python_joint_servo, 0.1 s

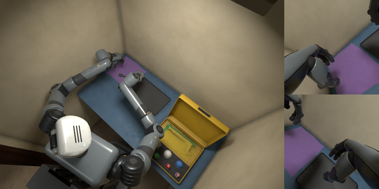R joints 49 12 -53 84 15 -82 70, 624 81 180, 0 10 -100, 100 -6 0, 49, tips 16 14 124, 26 79 125, 6 79 124, -13 40 67. L joints 33 48 -29 92 44 -63 16, 677 281 179, 2 7 -100, -96 27 -1, 48, tips 17 -15 123, 26 -79 125, 6 -79 124, -13 -40 67. Torso joints 731. Camera 102 -263 1261, 37 21 -91, 49 -87 0
right.servo_j([0.858, 0.201, -0.932, 1.466, 0.253, -1.426, 1.223])
right.gripper.move(0.049)
right.move_thumb(0.016, 0.014, 0.124)
right.move_index(0.026, 0.079, 0.125)
right.move_middle(0.006, 0.079, 0.124)
right.move_ring(-0.013, 0.040, 0.067)
left.servo_j([0.574, 0.839, -0.513, 1.607, 0.765, -1.103, 0.279])
left.gripper.move(0.048)
left.move_thumb(0.017, -0.015, 0.123)
left.move_index(0.026, -0.079, 0.125)
left.move_middle(0.006, -0.079, 0.124)
left.move_ring(-0.013, -0.040, 0.067)
torso.move(0.731)

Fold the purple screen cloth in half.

right.servo_j([0.865, 0.202, -0.936, 1.458, 0.259, -1.420, 1.227])
right.move_thumb(0.017, 0.014, 0.123)
right.move_index(0.026, 0.079, 0.124)
left.servo_j([0.576, 0.838, -0.513, 1.601, 0.765, -1.100, 0.277])
left.move_ring(-0.013, -0.040, 0.066)
